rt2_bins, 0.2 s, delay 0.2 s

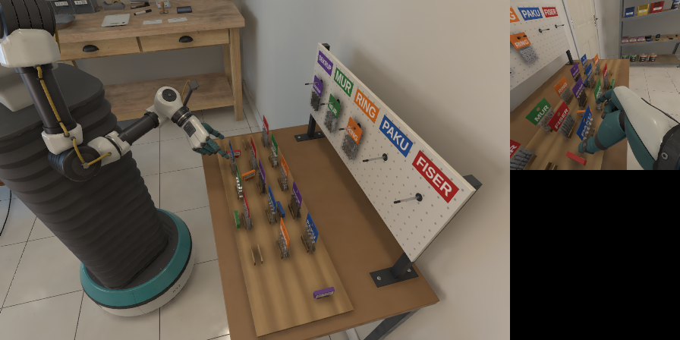R 292 -436 126, 54 -45 -71, -64 -77 0, 59, tips 15 -4 125, 15 97 126, 6 44 74, -10 40 66, -22 39 60. Base. Camera -199 -936 716, 56 42 -71, 60 -80 -1

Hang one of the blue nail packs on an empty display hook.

0 132 125 116 128 128 128 97 128 128 128 128 128 128 128 128 128 128 128 128 128 128 128 128 128 128
